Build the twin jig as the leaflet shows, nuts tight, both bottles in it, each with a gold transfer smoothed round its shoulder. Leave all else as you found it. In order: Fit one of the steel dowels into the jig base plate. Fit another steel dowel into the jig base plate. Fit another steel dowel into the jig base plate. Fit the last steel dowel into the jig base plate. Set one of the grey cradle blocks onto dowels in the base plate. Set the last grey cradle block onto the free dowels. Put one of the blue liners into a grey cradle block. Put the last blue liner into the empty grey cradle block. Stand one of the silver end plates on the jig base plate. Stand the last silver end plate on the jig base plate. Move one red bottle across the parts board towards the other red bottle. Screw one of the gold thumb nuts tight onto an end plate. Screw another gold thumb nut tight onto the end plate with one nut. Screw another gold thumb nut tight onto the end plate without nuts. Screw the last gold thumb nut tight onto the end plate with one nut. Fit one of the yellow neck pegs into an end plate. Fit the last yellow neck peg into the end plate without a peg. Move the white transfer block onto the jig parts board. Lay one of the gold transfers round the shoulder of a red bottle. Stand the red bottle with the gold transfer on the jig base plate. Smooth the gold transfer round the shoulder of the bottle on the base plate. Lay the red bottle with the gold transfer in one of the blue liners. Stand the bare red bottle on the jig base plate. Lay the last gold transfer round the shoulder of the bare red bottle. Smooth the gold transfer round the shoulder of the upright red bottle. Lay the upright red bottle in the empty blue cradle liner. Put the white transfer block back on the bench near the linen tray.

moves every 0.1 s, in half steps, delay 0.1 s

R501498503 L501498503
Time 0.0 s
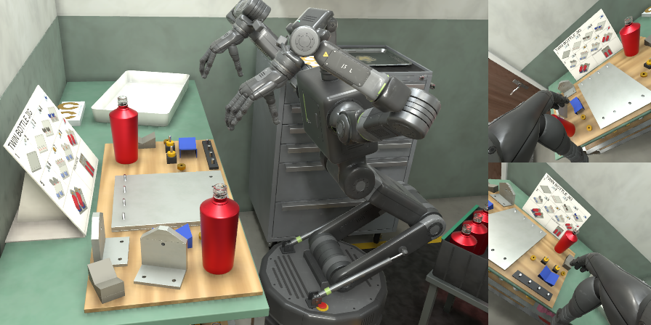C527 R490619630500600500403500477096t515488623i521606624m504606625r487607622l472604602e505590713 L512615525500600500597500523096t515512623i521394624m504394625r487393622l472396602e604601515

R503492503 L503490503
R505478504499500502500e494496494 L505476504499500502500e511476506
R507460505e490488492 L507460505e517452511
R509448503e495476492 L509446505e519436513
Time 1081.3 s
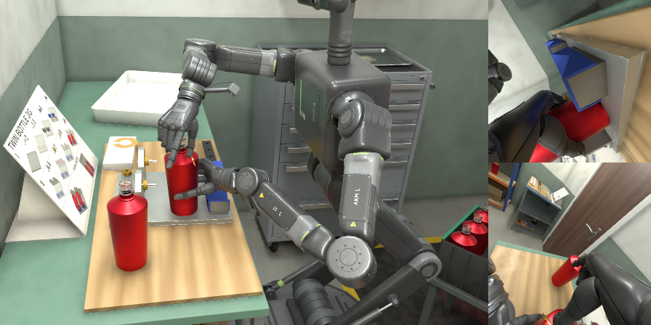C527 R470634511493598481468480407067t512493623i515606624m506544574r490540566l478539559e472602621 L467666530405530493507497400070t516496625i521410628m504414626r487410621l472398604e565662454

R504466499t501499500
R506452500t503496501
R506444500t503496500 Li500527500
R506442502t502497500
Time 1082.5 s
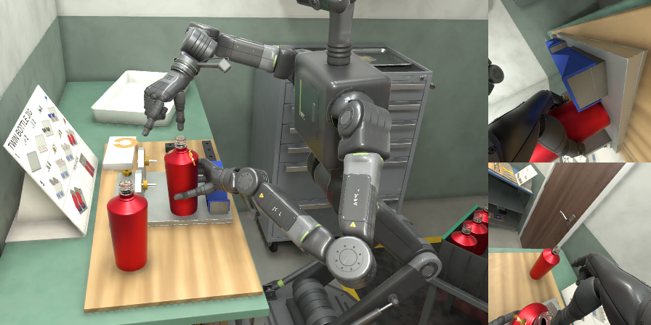C527 R457620521486598485437479425072t515488623i515606624m506544574r490540566l478539559e474591625 L467666530405530493507497400070t516496625i521410628m504414626r487410621l472398604e565662454

R466498528500526500500
R475496521500520500500
R489496513500512500500 Li500527500
R497498508
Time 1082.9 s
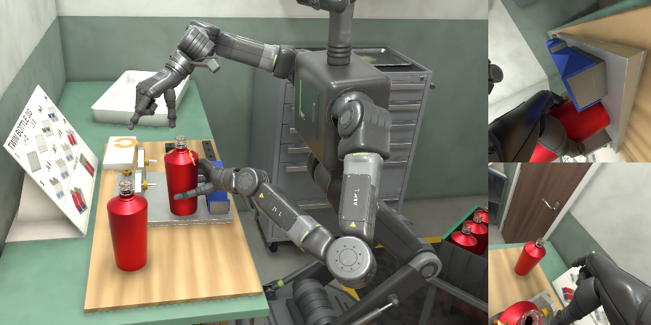C527 R451620525485598487426480436072t515488623i515606624m506544574r490540566l478539559e474590626 L467666530405530493507497400070t516496625i521408628m504414626r487410621l472398604e565662454

hold
Li499523501
R504498501
R517498494500494500500
R536500483500486500500 Li499527500
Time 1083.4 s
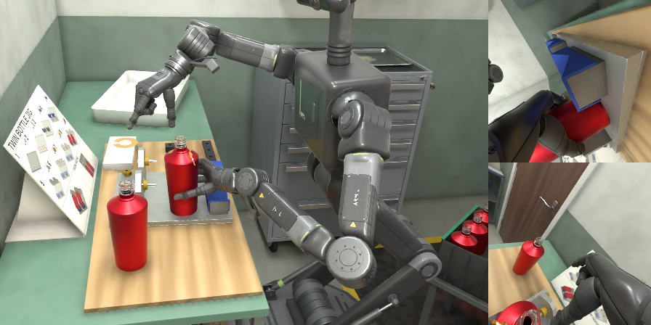C527 R452620525485598487427480435072t515488623i515606624m506544574r490540566l478539559e474590626 L467666530405530493507497400071t516496625i521407628m504414626r487410621l472398603e565662454

R549500477500482500500
R554500475500480500500
R556498476500480500500e501496485 Lt501450491i499523501
R555500477500480500500e502494484
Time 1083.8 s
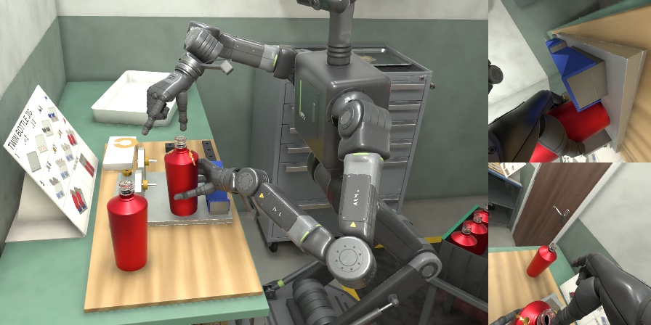C527 R462620519487598485437480425072t515488623i515606624m506544574r490540566l478539559e474590623 L467666530405530493507497400070t516496625i521409628m504414626r487410621l472398603e565662454

R548508479499482502500
R538522482498486499500 Li499527500
R522532491498490499500
R509544499
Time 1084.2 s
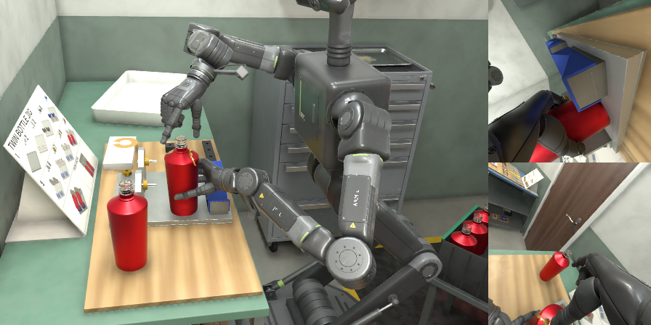C527 R470625515488598483445479419072t515488623i515606624m506544574r490540566l478539559e474592621 L467666530405530493507497400070t516496625i521409628m504414626r487410621l472398603e565663454

R501548503 Lt500450491i500523501
R499548504
R499538502
R498526499 Li499526500l500499500
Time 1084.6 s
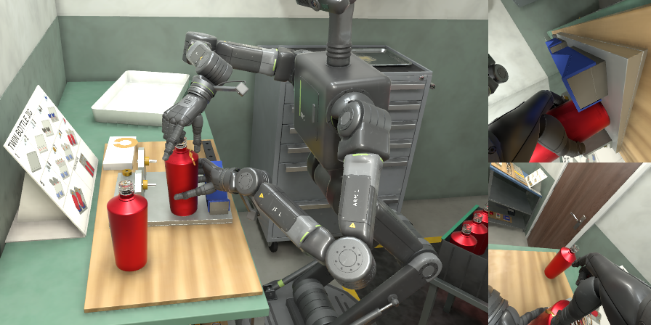C527 R470634515488598483445479419072t515488623i515606624m506544574r490540566l478539559e472598621 L467666530405530493507497400071t516496625i521407628m504414626r487410621l472398603e565663454

R497516497
R496506494e502500490
R496502492e502494488 Li499523501l499498499
R495500490t499503501
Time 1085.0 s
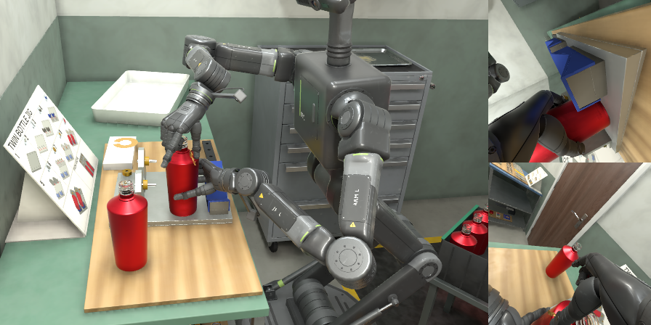C527 R469637513488598483445480419075t516485622i515606624m506544574r490540566l478539559e473599619 L467667530405530493507497400070t516496625i522409628m504413626r487410621l472396602e565662454

R493500491t499504501
R490498492t498505502 Li499526500
R489498494t498507502
R489496496t497508502
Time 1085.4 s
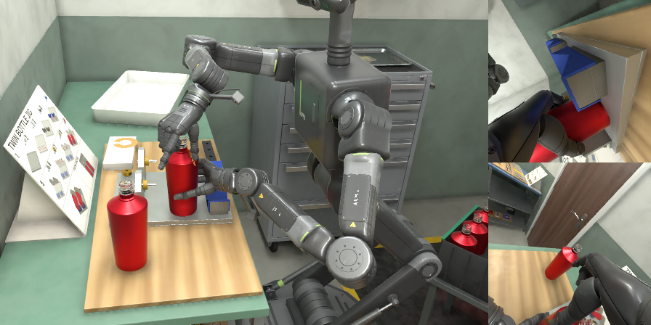C527 R468637511489598483445480419075t517485622i515606624m506544574r490540566l478539559e473599617 L467667530405530493507497400069t515496625i522409628m504413626r487410621l471394601e565662454

R486496497 Li499523501l500501501
R485496499t496506502
R485496499t496505501
R485496501499500502500t495504501 Lt502450491i498527501r500499500l500501501
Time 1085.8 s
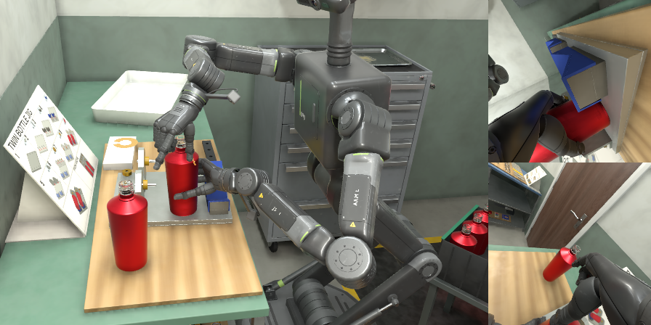C527 R465636510489598483445480419070t517490624i515606624m506544574r490540566l478539559e473599616 L467667530405530493507497400070t515496625i522407628m505413626r487410621l472395602e565662454

R485498501t495502500
R487498502t496500499
R490498503t496498498
hold
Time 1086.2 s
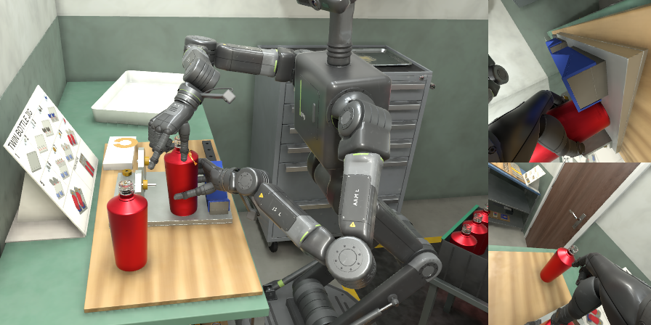C527 R462636509488598484445480419068t515492624i515606624m506544574r490540566l478539559e473599616 L467667530405530493507497400071t515496625i521406628m504413626r487409621l472396602e565662454

hold
Rt497499499
Rt498501500
hold
Rt499500500
Rt500499500
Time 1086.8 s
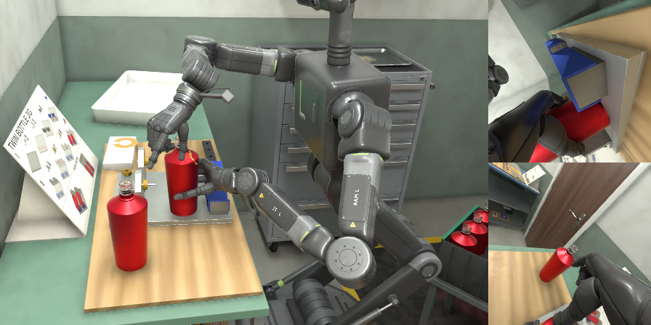C527 R462636509488598483445480419067t514493623i515606624m506544574r490540566l478539559e473599616 L467667530405530493507497400071t515496625i521406628m504413626r487409621l472396602e565663454

hold
Rt500499500
Rt501499500
hold
Lt502450491i499529500r500501500l499501501
hold
Rt501499500
Li499524501
R502496501t501499500
R502488501
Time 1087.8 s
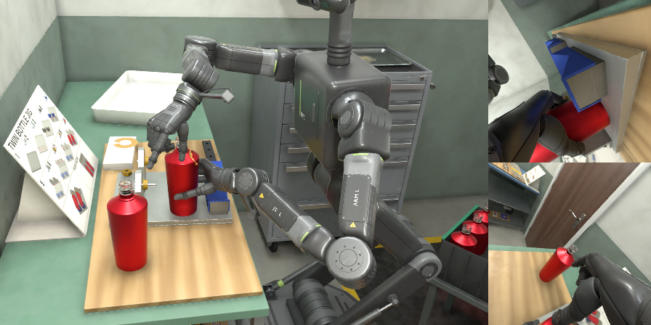C527 R462636509488598483445480419067t516493624i515606624m506544574r490540566l478539559e473599616 L467666530405530493507497400071t516496625i521407628m504413626r487410621l472396603e565663454

R504478499t500498500 Li498528500
R504462499t499496500
R504450499t499496499
R504444499 Li499524501
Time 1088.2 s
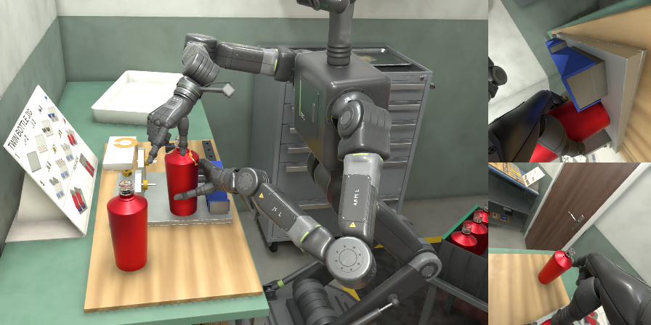C527 R462629509488598483445479419071t515489623i515606624m506544574r490540566l478539559e473596616 L467666530405530493507497400070t516496625i521409628m504413626r487410621l472396603e565663454

R501444503e507466498
R492458516500506500500t500499500
R480472531500514500500 Li499528500
R472486541500518500500
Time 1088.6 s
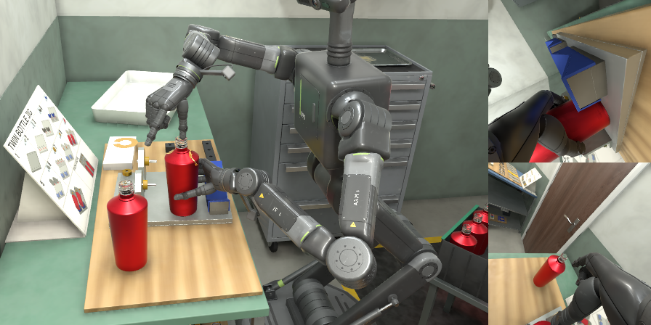C527 R460620511487598484442480421072t515488623i515606624m506544574r490540566l478539559e474590617 L467666530405530493507497400070t516496625i521407628m504413626r487410621l472396603e565662454

R468492546500520500500
R470498547500520500500 Li499524501l501501500
R470498547500520500500
R472498541500518500500
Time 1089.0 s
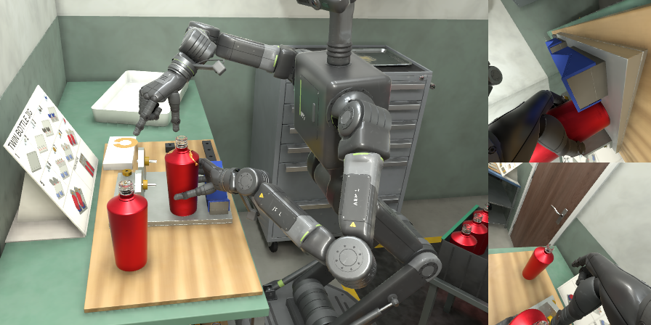C527 R453620521485598486431479431072t515488623i515606624m506544574r490540566l478539559e474590623 L467667530405530493507497400071t516496625i522407628m504413626r487410621l473397603e565662454

R476498536500514500500 Li498528500
R487498523500508500500
Lt502451491i498528500m501522494l499501501
hold
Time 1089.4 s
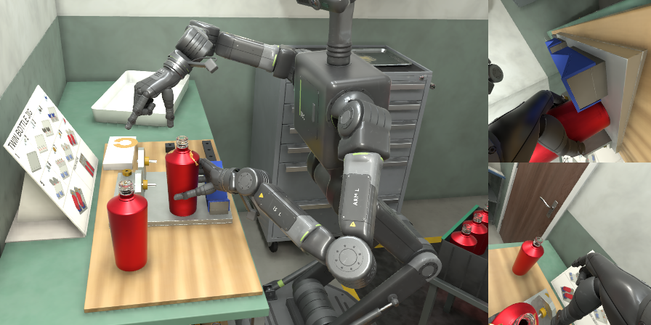C527 R450620525485598487426480436072t515488623i515606624m506544574r490540566l478539559e474590626 L467667530405530493507497400070t516496625i521409628m504413626r487410621l472397603e565662454

hold
hold
R518498496500494500500e502492501
R537498492500486500500
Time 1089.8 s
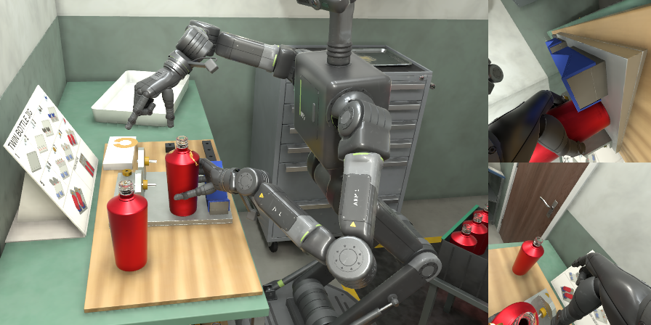C527 R451620525485598487427480435072t515488623i515606624m506544574r490540566l478539559e474590626 L467666530405530493507497400070t516496625i521409628m505413626r487410621l472398603e565662454

R551498489500480500500 Lt501450491i499525500m500523494l501501501
R553498488500478500500
R554500486500478500500
R552502487500478500500 Lt500450491m501522494l502504502
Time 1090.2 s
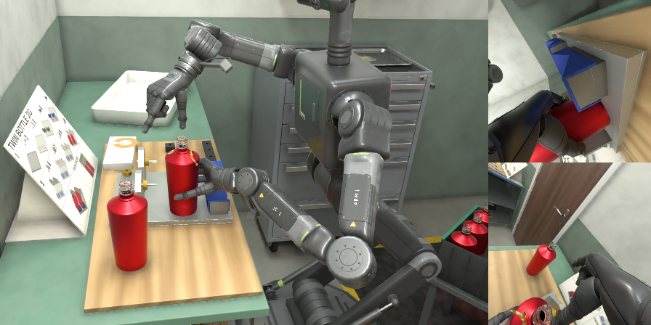C527 R462620522487598485438480424072t515488623i515606624m506544574r490540566l478539559e474590626 L467666530405530493507497400069t517496625i521410628m504414626r487410621l472397603e565662454

R542510490500482500500
R528520493498488499500
R511528498
R501530503500498500500
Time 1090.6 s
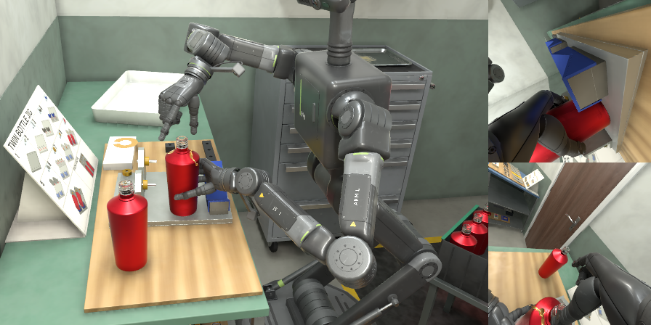C527 R468624520488598483445479419072t515488623i515606624m506544574r490540566l478539559e473593625 L467666530405530493507497400069t517496625i521410628m504414626r487410621l473398604e565662454

R499526502
R499522502
R499518502e499506504
R499516502e499504502
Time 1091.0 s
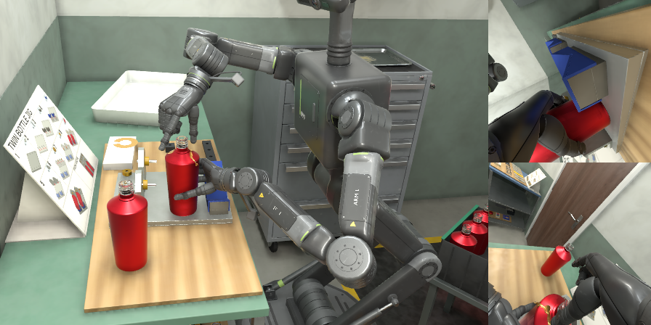C527 R467630520488598483445480419072t515488623i515606624m506544574r490540566l478539559e473596626 L467666530405530493507497400069t517496625i521410628m504414626r487410621l473398604e565662454

R501514503e499504502 Lt499450491
R501514503
hold
hold
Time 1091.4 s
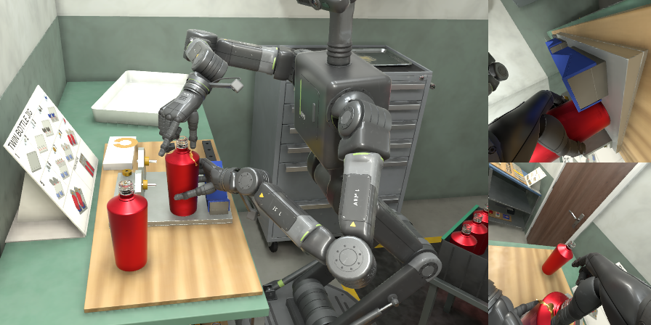C527 R467633520488598483445480419072t515488623i515606624m506544574r490540566l478539559e473597626 L467666530405530493507497400069t517496625i521410628m504414626r487410621l473398604e565662454

R501498503
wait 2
R502500501 Lt498450491
R502504501
R501512503
R501518503
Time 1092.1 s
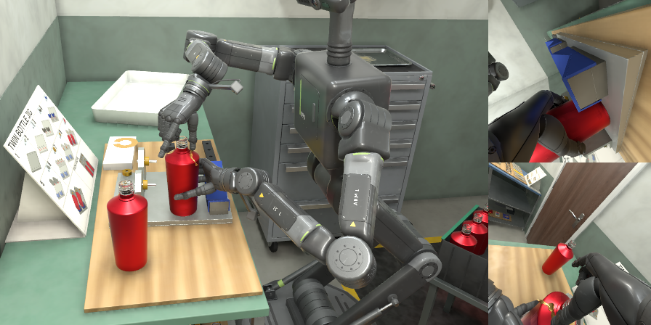C527 R467634519488598483445480419073t515487623i515606624m506544574r490540566l478539559e473598626 L467666530405530493507497400069t517496625i521410628m504414626r487410621l473398604e565662454

R499512502
R499510502
R503512503t500502501
R507514505t500503501
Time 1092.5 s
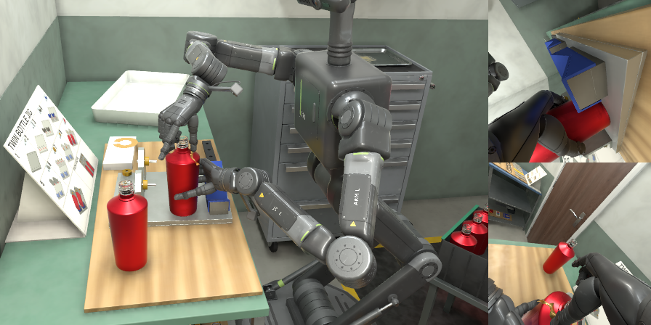C527 R467635520489598484445480419074t515486622i515606624m506544574r490540566l478539559e473598626 L467667530405530492507496400069t516496625i521410628m505414626r488410621l474398603e565663454

R509516505t500503501
R507506505
R505496504t499504501
R501486503t499504501
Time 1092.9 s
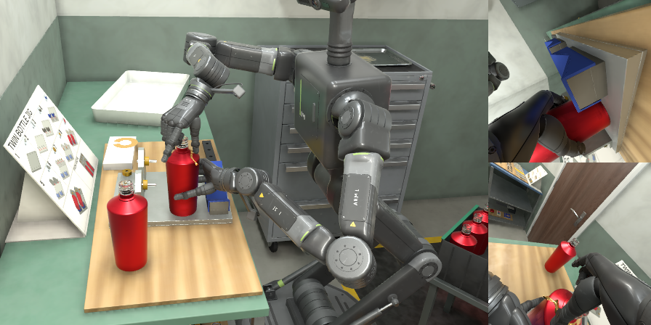C527 R469636520489598484445481419073t515487623i515606624m506544574r490540566l478539559e472599626 L467666530405530492507496400069t516496625i521410628m505414626r487410621l473398603e565663454

R496482494t499503501
R492484487
R495500490t500498500
R496514499
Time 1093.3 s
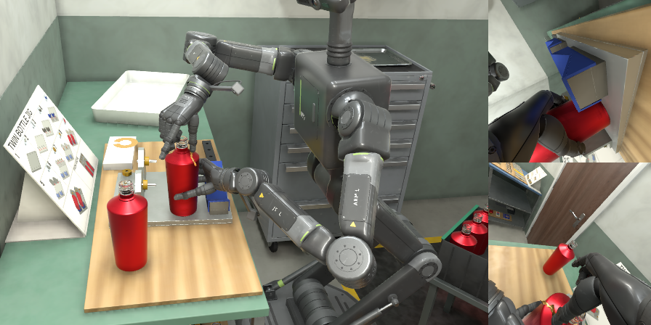C527 R468634518488598483445480419070t515490624i515606624m506544574r490540566l478539559e472598624 L467666530405530493507497400069t516496625i521410628m505414626r487410621l473398603e565662454

hold
R499508504t499500500
R503510503t498501500
R508512503
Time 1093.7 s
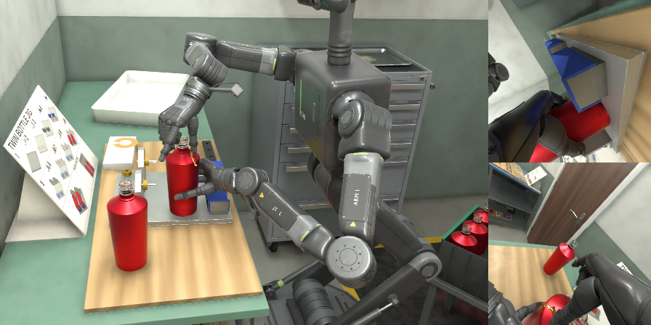C527 R468635518489598484445480419074t516486623i515606624m506544574r490540566l478539559e472599624 L467667530405530492507496400069t516496625i521410628m505414626r488410621l474398603e565663454

R509514503
R507506505t497503501
R505496504
R501486503t498503501
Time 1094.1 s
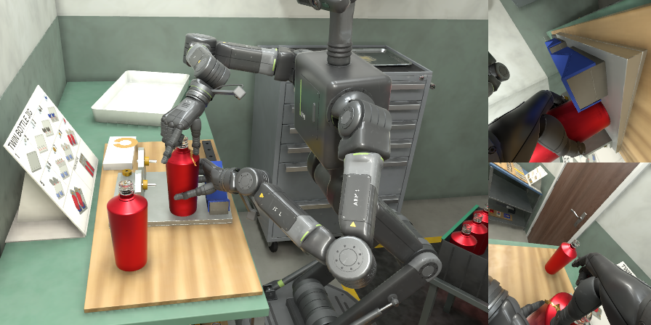C527 R469636518489598484445480419073t515487623i515606624m506544574r490540566l478539559e472599624 L467666530405530492507496400069t516496625i521410628m505414626r488410621l474398603e565663454

R495482496
R491486490t500501500
R492500493t501499500
R496512499
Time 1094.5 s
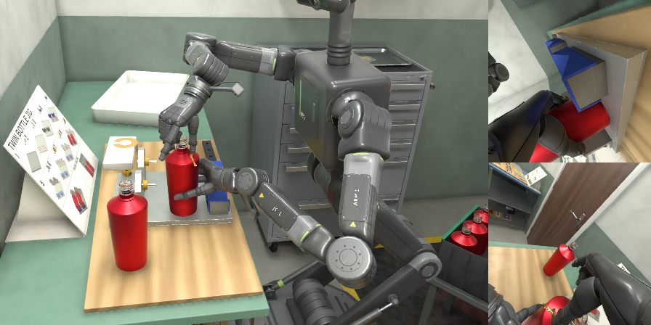C527 R467634516488598483445480419071t514489623i515606624m506544574r490540566l478539559e472598623 L467666530405530493507497400069t516496625i521410628m505414626r487410621l473398603e565662454

R499512504e500502500
R501508504
R503508503
R506510502 Lt498450491l500504502
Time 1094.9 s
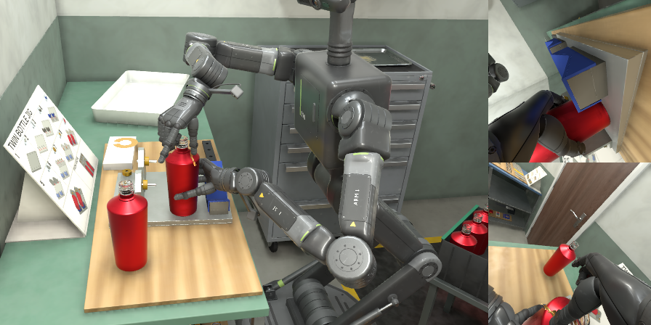C527 R468635516489598484445480419074t517486623i515606624m506544574r490540566l478539559e472598623 L467666530405530492507497400069t516496625i521410628m505414626r488410621l474398603e565662454

R508512501t497503501
R510510502
R508502503
R501492503
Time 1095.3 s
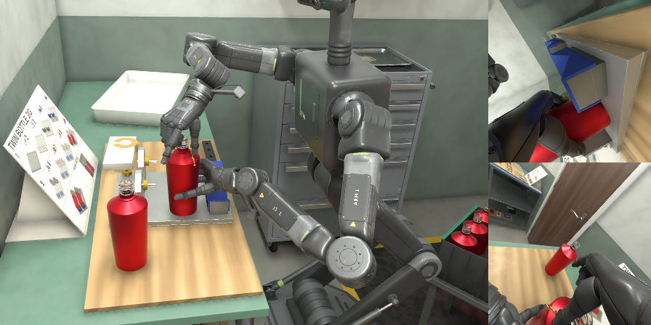C527 R469635516489598484445481419072t513488623i515606624m506544574r490540566l478539559e473598622 L467666530405529492507496400069t516496625i521410628m504414626r488410621l473398604e565663454

R492486497t501501500
R487486495t501500500
R491500497t501499500
R496512501t501499500
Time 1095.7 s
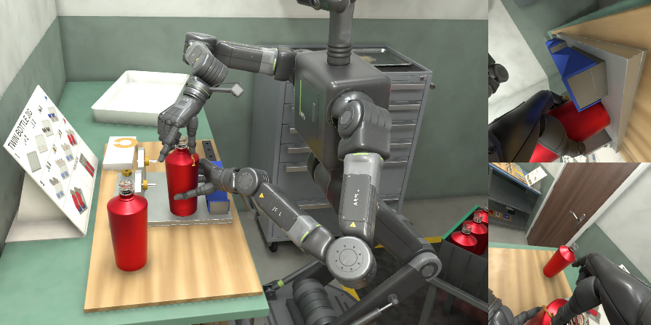C527 R467634515488598483445480419071t514489623i515606624m506544574r490540566l478539559e473598621 L467666530405530493507497400069t516496625i521410628m504414626r487410621l473399604e565662454

R499512504
R501510504
R503510503
R506512500t497501500
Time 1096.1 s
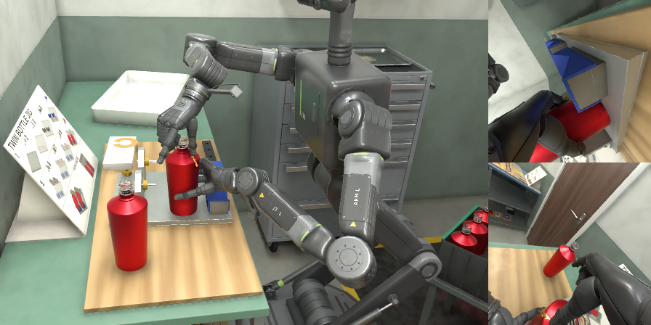C527 R467635515489598484445480419073t517487623i515606624m506544574r490540566l478539559e472599621 L467666530405530492507496400069t516496625i521410628m504414626r488410621l473399604e565663454

R506512500t497502500
R506510500
R506500500t497503501
R504490501t497503501
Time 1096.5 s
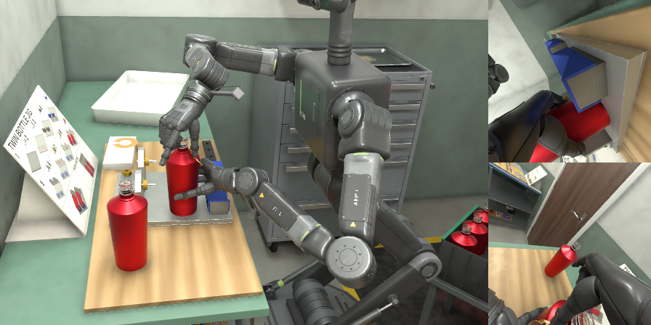C527 R469636514489598484445481419073t516487623i515606624m506544574r490540566l478539559e472599620 L467666530405530492507496400069t516496625i521410628m504414626r487410621l473399604e565663454

R501488503
Rt499500500
Rt501499500
Rt502499500
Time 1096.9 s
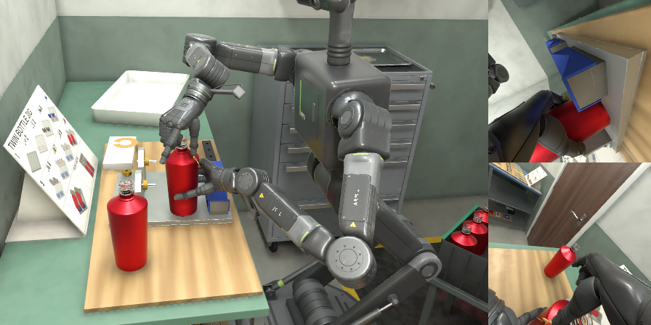C527 R469635514488598483445480419072t514488623i515606624m506544574r490540566l478539559e473598620 L467666530405530493507497400069t516496625i521410628m504414626r487410621l473399604e565662454

hold
R504492501
R504484501
R506472502e503480497
R506458502e505470498
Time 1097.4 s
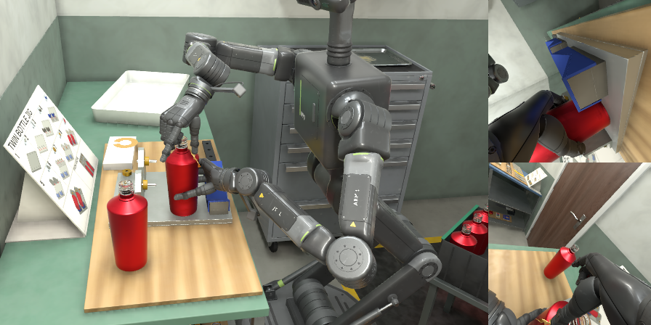C527 R469632514488598483445480419072t515488623i515606624m506544574r490540566l478539559e473596620 L467666530405530493507497400069t516496625i521410628m504414626r487410621l473399604e565662454

R506448502
R504444501
R493454508500506500500 Lt497450491i500523501l501504502
R474472520500512500500
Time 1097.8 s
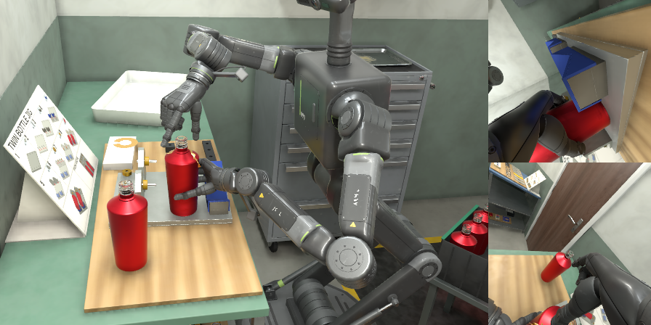C527 R469622514488598484444480420072t515488623i515606624m506544574r490540566l478539559e474591620 L467666530405530493507497400070t516496625i521409628m504414626r487410621l473399604e565662454

R459486530500516500500
R454494532500518500500 Li499527500l500503501
R453496530500520500500
R453498530499520502500
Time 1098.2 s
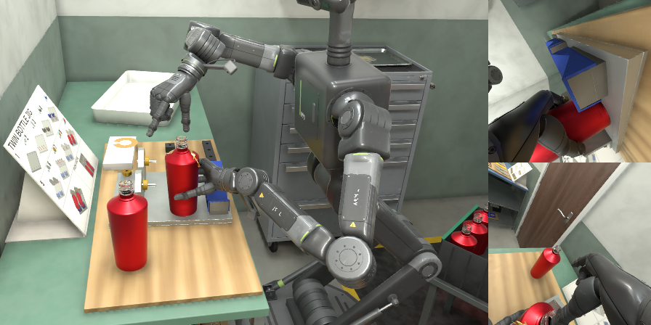C527 R459620520486598485434480427072t515488623i515606624m506544574r490540566l478539559e474590624 L467666530405530493507497400070t516497625i521410628m504414626r487410621l473400604e565662454

R458498527499518502500 Li499523501m501521495l501504502
R463498527500516500500e502494513
R474498520500512500500 Li499526500
R490498511 Lt497449491i499529500l500502501
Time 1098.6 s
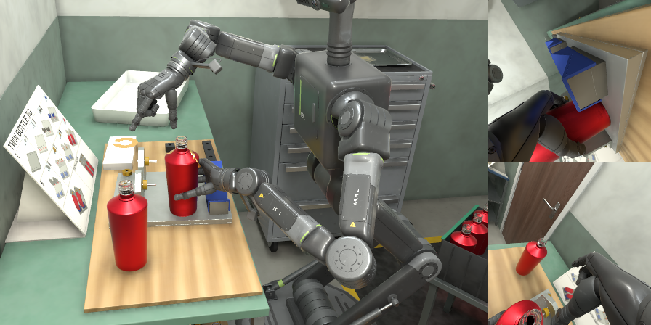C527 R451620525484598487426480436072t515488623i515606624m506544574r490540566l478539559e474589626 L467666530405530493507497400071t516497625i521408628m505415626r488410621l473400605e565662454

hold
Li499524500
hold
R512496496500496500500
R528496487500490500500
R542498477500486500500
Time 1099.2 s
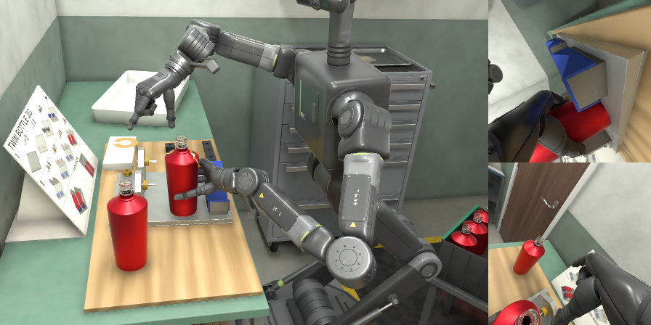C527 R452620525484598487427480434072t515488623i515606624m506544574r490540566l478539559e474589626 L467666530405530493507497400070t516497625i521410628m505414626r488410621l473399604e565662454

R548500473500482500500
R549498471500482500500
R551498472498482499500
R551500472498482499500
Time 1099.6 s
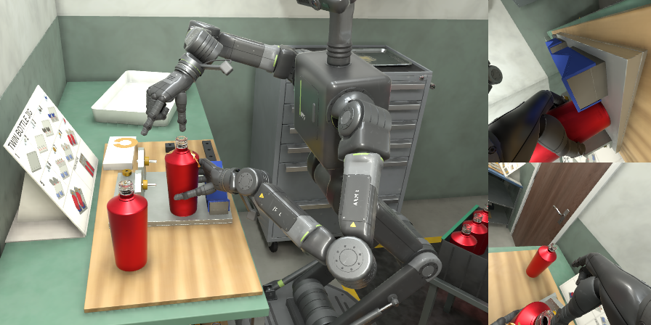C527 R462620518486598485436480426072t515488623i515606624m506544574r490540566l478539559e474590621 L467666530405530493507497400070t516497625i521410628m505414626r488410621l473399604e565662454

R546504474500482500500
R535512481500486500500e501500485
R518524492
R506532500500498500500
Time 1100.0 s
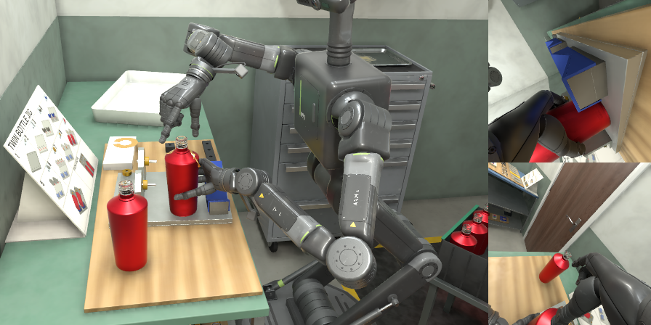C527 R470622513488598484445480419072t515488623i515606624m506544574r490540566l478539559e474591618 L467666530405530493507497400070t516497625i521410628m505414626r488410621l473399604e565662454

R501534503
R499530504
R499526504
R499522504
